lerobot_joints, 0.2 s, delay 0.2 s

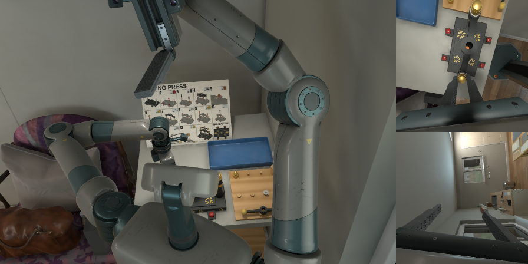R joints 144 -9 -47 63 51 87 53, -2 -6 1904, -93 -35 9, 1 -25 -97, 128. L joints 85 70 -88 129 -94 89 -159, 452 360 1010, 0 0 -100, -62 -79 0, 27. Torso joints 781. Base. Camera -316 -307 2119, 63 41 -66, 49 -87 -7
{"right_j1.pos": 143.6, "right_j2.pos": -8.7, "right_j3.pos": -47.0, "right_j4.pos": 62.8, "right_j5.pos": 50.8, "right_j6.pos": 86.6, "right_j7.pos": 53.4, "right_grip.pos": 100, "left_j1.pos": 84.7, "left_j2.pos": 69.8, "left_j3.pos": -88.4, "left_j4.pos": 129.0, "left_j5.pos": -93.8, "left_j6.pos": 88.5, "left_j7.pos": -159.0, "left_grip.pos": 21, "t1.pos": 781.3, "forward.pos": 0.0, "left.pos": 0.0, "turn_left.pos": 0.0}

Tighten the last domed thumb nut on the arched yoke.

{"right_j1.pos": 143.7, "right_j2.pos": -8.6, "right_j3.pos": -47.0, "right_j4.pos": 62.9, "right_j5.pos": 50.8, "right_j6.pos": 86.5, "right_j7.pos": 53.4, "right_grip.pos": 100, "left_j1.pos": 84.6, "left_j2.pos": 69.9, "left_j3.pos": -88.3, "left_j4.pos": 129.1, "left_j5.pos": -93.9, "left_j6.pos": 88.5, "left_j7.pos": -157.6, "left_grip.pos": 0, "t1.pos": 781.3, "forward.pos": 0.2, "left.pos": -0.1, "turn_left.pos": 0.0}
